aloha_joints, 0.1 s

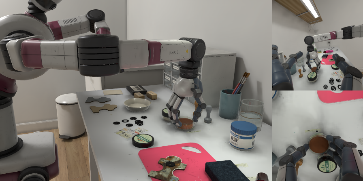R joints 133 58 79 83 -85 -87 -151, 701 -416 782, 0 0 -100, -100 9 0, 57, tips 0 -34 145, 23 32 147, 0 41 147, -23 33 147. L joints 140 12 56 115 -61 53 53, 574 -196 959, 24 -94 25, -93 -29 -23, 84, tips 0 52 145, 23 -102 129, 0 -50 147, -23 -102 129. Torso joints 31. Camera 298 -1119 1128, 29 91 -30, 95 -31 0
[2.443, 0.209, 0.977, 2.014, -1.062, 0.925, 0.927, 0.67, 0.000, 0.052, 0.145, 0.023, -0.102, 0.129, 0.000, -0.050, 0.147, -0.023, -0.102, 0.129, 2.324, 1.014, 1.384, 1.443, -1.487, -1.520, -2.636, 0.45, 0.000, -0.034, 0.145, 0.023, 0.032, 0.147, 0.000, 0.041, 0.147, -0.023, 0.033, 0.147, 0.031]

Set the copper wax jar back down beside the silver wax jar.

[2.443, 0.209, 0.977, 2.014, -1.062, 0.925, 0.927, 0.67, 0.000, 0.052, 0.145, 0.023, -0.102, 0.129, 0.000, -0.050, 0.147, -0.023, -0.102, 0.129, 2.324, 1.015, 1.384, 1.444, -1.488, -1.520, -2.635, 0.49, 0.000, -0.037, 0.145, 0.023, 0.036, 0.147, 0.000, 0.044, 0.147, -0.023, 0.036, 0.147, 0.031]
